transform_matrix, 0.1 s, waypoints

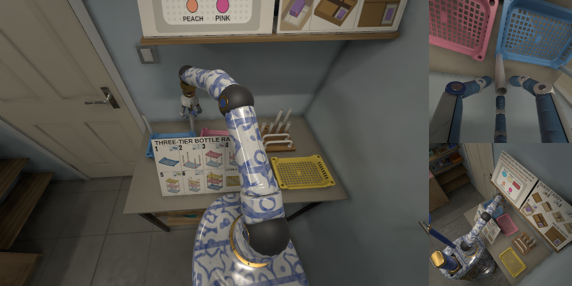R 684 170 187, 17 6 -98, 39 91 12, 38, tips 0 -27 147, 23 14 147, -23 14 147. Base. Camera 14 140 787, 59 -9 -80, -15 -99 0
matrix: -0.906 0.387 0.174 0.684 0.401 0.914 0.059 0.170 -0.136 0.124 -0.983 0.187; gripper: 0.038; thumb: 0.000 -0.027 0.147; index: 0.023 0.014 0.147; middle: -0.023 0.014 0.147
base: 0.000 0.000 0.000

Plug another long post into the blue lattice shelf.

matrix: -0.906 0.387 0.172 0.683 0.401 0.914 0.059 0.158 -0.135 0.122 -0.983 0.210; thumb: 0.000 -0.027 0.146; middle: -0.023 0.013 0.147
